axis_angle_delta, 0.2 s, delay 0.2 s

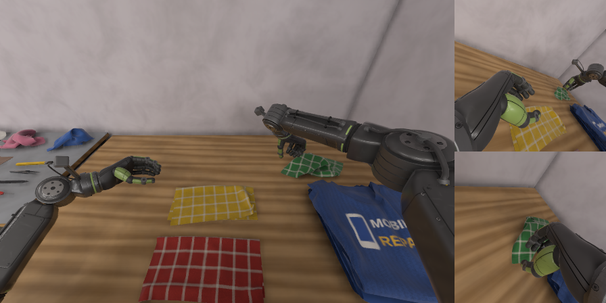R 660 -228 885, 8 -1 -100, 51 -86 5, 26, tips 15 26 125, 21 67 125, 4 68 125, -13 68 122, -27 69 110. L 497 225 929, -2 -96 -27, -99 5 -9, 34, tips 15 -22 124, 21 -71 126, 4 -71 125, -13 -72 122, -28 -74 109. Base. Head 0 36. Camera 110 1 1294, 81 0 -59, 0 -100 0

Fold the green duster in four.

right position: 0.3 -1.4 -4.1; rotation: 0.26 0.04 -0.96 10.9; gripper: 2.7; thumb: 0.0 0.0 0.0; index: 0.0 0.0 0.0; ring: 0.0 0.0 0.0; little: 0.0 0.0 0.0
left gripper: 3.4; thumb: 0.0 0.0 0.0; index: 0.0 -0.1 0.0; middle: 0.0 -0.1 0.0; ring: 0.0 0.0 -0.1; little: 0.0 0.0 0.0
base: 0.0 0.0 0.0
head: 0.0 0.1
